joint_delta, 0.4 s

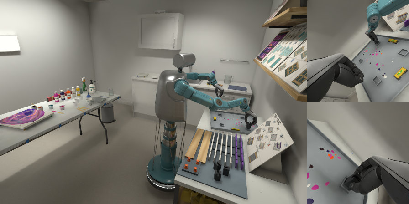R joints 68 3 -49 42 17 -66 47, 690 -130 68, -1 0 -100, 97 -24 -1, 25, tips 16 27 124, 21 67 125, 4 67 126. L joints 82 50 -72 120 58 -77 51, 483 159 212, 0 0 -100, -95 32 0, 0, tips 14 -42 123, 21 -50 125, 4 -49 124. Torso joints 355. Base. Camera -107 -1458 738, -5 93 -36, 100 6 3

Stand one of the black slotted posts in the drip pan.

R493506498510499507495485t501514496i500492498m501494498 Lt502489496i499509496m500503499 B500500500
